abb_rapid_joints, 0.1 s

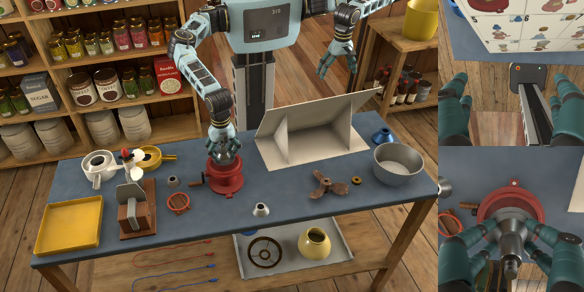R joints 99 34 -113 57 -74 79 104, 604 -295 972, 0 0 -100, -9 100 0, 38, tips 19 -27 131, 19 27 131, -19 27 131, -19 -28 130. L joints 120 61 -107 126 -73 89 -27, 378 204 1070, 0 0 -100, 0 -100 0, 112, tips 19 66 131, 19 -66 131, -19 -66 131, -19 66 131. Torso joints 728. Base. Camera 1424 -404 1783, -72 8 -68, 19 98 -8
T_ROB_R: MoveAbsJ [99.1,34.3,-113.2,56.8,-73.8,79.4,104.5], vmax, fine, tool0;
T_ROB_R: g_MoveTo 38.5;
T_ROB_R: Set_thumb [19.1,-27.5,130.9];
T_ROB_R: Set_index [18.6,27.2,131.4];
T_ROB_R: Set_middle [-18.6,27.2,130.6];
T_ROB_R: Set_ring [-18.6,-27.9,130.3];
T_ROB_L: MoveAbsJ [120.1,60.8,-107.3,125.9,-73.1,89.1,-27.1], vmax, fine, tool0;
T_ROB_L: g_MoveTo 111.7;
T_ROB_L: Set_thumb [18.6,66.1,131.0];
T_ROB_L: Set_index [18.6,-66.1,131.0];
T_ROB_L: Set_middle [-18.6,-66.1,131.0];
T_ROB_L: Set_ring [-18.6,66.1,131.0];
Set_torso [728.0];
Set_base [0.0,0.0,0.0];

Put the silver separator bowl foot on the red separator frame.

T_ROB_R: MoveAbsJ [98.9,34.4,-112.3,56.8,-74.4,80.0,93.1], vmax, fine, tool0;
T_ROB_R: g_MoveTo 23.6;
T_ROB_R: Set_thumb [18.7,4.1,117.1];
T_ROB_R: Set_index [18.6,-17.0,107.3];
T_ROB_R: Set_middle [-18.6,-13.9,109.5];
T_ROB_R: Set_ring [-18.6,12.8,110.3];
T_ROB_L: MoveAbsJ [120.1,60.9,-107.3,126.1,-73.1,89.1,-27.1], vmax, fine, tool0;
